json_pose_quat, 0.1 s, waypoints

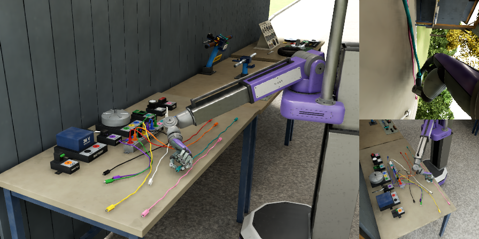R 520 616 24, 12 80 -59, -98 19 7, 0, tips 17 35 104, 19 61 104, 7 33 75, -8 29 67, -17 31 60. Base. Camera 108 1967 805, 27 -89 -37, -96 -29 1
{"arm": {"position": [0.520, 0.616, 0.024], "rotation": [0.330, -0.553, 0.699, 0.312], "gripper": 0.000, "thumb": [0.017, 0.035, 0.104], "index": [0.019, 0.061, 0.104], "middle": [0.007, 0.033, 0.075], "ring": [-0.008, 0.029, 0.067], "little": [-0.017, 0.031, 0.060]}, "base": [0.000, 0.000, 0.000]}

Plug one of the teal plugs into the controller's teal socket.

{"arm": {"position": [0.520, 0.616, 0.027], "rotation": [0.330, -0.558, 0.694, 0.314], "thumb": [0.017, 0.042, 0.099], "index": [0.020, 0.053, 0.100], "middle": [0.007, 0.033, 0.074], "ring": [-0.009, 0.030, 0.067], "little": [-0.016, 0.031, 0.060]}, "base": [0.000, 0.001, 0.000]}
